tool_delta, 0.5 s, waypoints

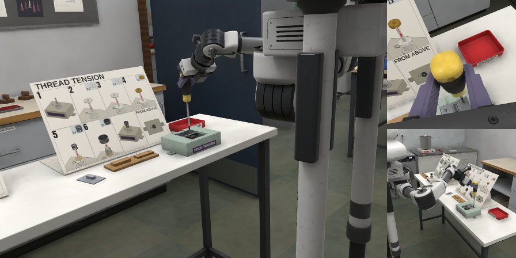R -38 194 1249, -41 60 69, 86 -1 51, 32. Camera 1259, -2 28 96, 100 7 0

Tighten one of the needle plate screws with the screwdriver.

R498497502466500527469
